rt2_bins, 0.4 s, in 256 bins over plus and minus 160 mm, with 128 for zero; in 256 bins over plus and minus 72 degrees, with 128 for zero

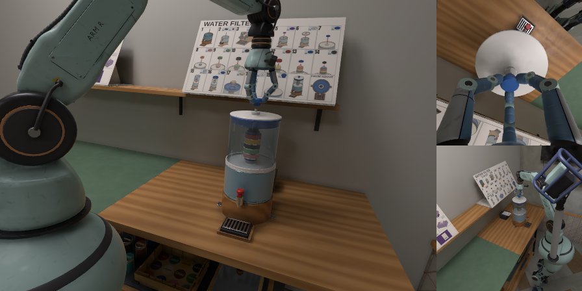R 490 -294 416, 5 -2 -100, -6 100 -2, 26, tips 0 -20 145, 19 11 145, -18 11 145. Base. Camera -274 -437 484, 90 32 -29, 35 -94 5

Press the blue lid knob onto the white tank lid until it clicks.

0 129 128 119 128 129 128 235 128 128 128 128 128 128 128 128 128 128 128 128
